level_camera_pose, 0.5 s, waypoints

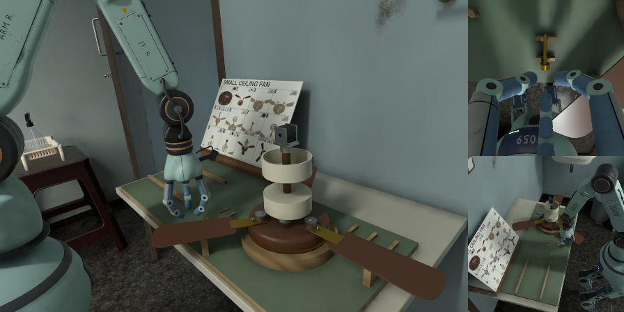R -139 357 617, -1 100 -1, 19 -1 -98, 27, tips 0 -22 147, 19 11 147, -19 11 146. Base. Camera 1198, -3 35 94, 100 8 0
R465589404499600499519499402027t500500500i500500500m500500500 B500500500

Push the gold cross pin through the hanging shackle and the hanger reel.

R464601404499600499517499401027m499500500
